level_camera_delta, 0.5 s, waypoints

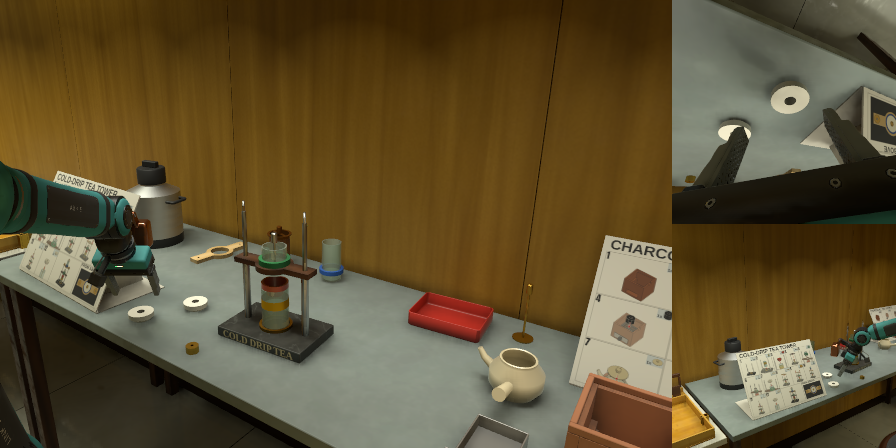R -444 516 1067, 1 90 44, -100 1 0, 82. Base. Camera 610, 0 32 95, 100 -1 0

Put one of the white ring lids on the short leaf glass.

R492571539500496501500 B500500500
